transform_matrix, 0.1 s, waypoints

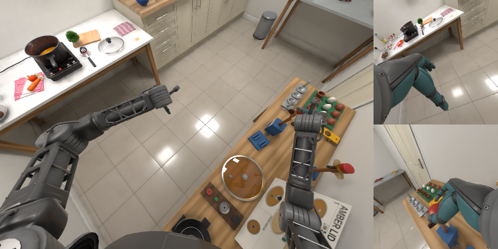R 633 -535 291, 76 -7 -65, -9 -100 0, 31, tips 15 15 124, 15 80 125, 7 42 71, -10 40 65. L 552 206 257, 3 -14 -99, -52 -85 10, 96, tips 15 12 123, 21 -106 124, 4 -106 125, -13 -107 122. Base. Camera 218 9 853, 39 6 -92, 16 -99 0
right matrix: 0.648 -0.092 0.756 0.633 -0.063 -0.996 -0.067 -0.535 0.759 -0.004 -0.651 0.291; gripper: 0.031; thumb: 0.015 0.015 0.124; index: 0.015 0.080 0.125; middle: 0.007 0.042 0.071; ring: -0.010 0.040 0.065
left matrix: 0.853 -0.521 0.034 0.552 -0.513 -0.848 -0.135 0.206 0.099 0.098 -0.990 0.257; gripper: 0.096; thumb: 0.015 0.012 0.123; index: 0.021 -0.106 0.124; middle: 0.004 -0.106 0.125; ring: -0.013 -0.107 0.122
base: 0.000 0.000 0.000

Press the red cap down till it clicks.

right matrix: 0.651 -0.092 0.753 0.633 -0.064 -0.996 -0.066 -0.535 0.756 -0.005 -0.654 0.285; gripper: 0.037; thumb: 0.015 0.012 0.124; index: 0.015 0.082 0.125; middle: 0.007 0.044 0.074; ring: -0.010 0.041 0.066
left matrix: 0.853 -0.521 0.034 0.551 -0.513 -0.848 -0.135 0.207 0.099 0.097 -0.990 0.258
